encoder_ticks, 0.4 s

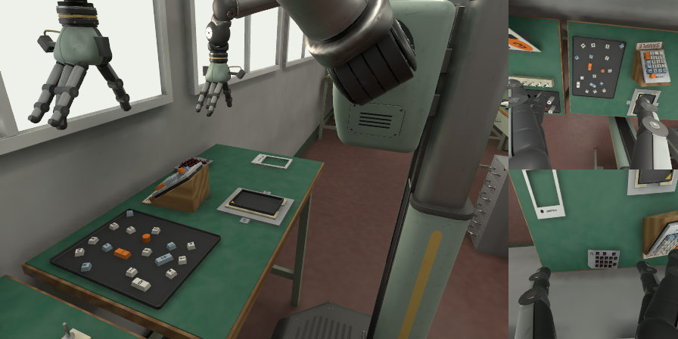R joints 124 27 -123 98 -70 27 67, 551 -171 235, 0 0 -100, 0 100 0, 126, tips 0 -76 145, 23 102 129, 0 74 147, -23 102 129. L joints -38 141 42 93 -79 37 -139, 542 338 331, 0 0 -100, 0 -100 0, 126, tips 0 75 145, 23 -100 131, 0 -74 147, -23 -100 131. Torso joints 708. Base. Camera 51 759 479, 33 -85 -41, -93 -38 3
3463,2358,647,3167,1252,2361,2812,126,0,-76,145,23,102,129,0,74,147,-23,102,129,1621,3651,2525,3111,1153,2472,468,126,0,75,145,23,-100,131,0,-74,147,-23,-100,131,708,0,0,2048

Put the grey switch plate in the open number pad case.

3446,2334,663,3165,1257,2352,2840,104,0,-61,145,23,102,129,0,58,147,-23,102,129,1621,3651,2525,3111,1153,2472,468,103,0,60,145,23,-103,129,0,-58,147,-23,-103,129,708,0,0,2048
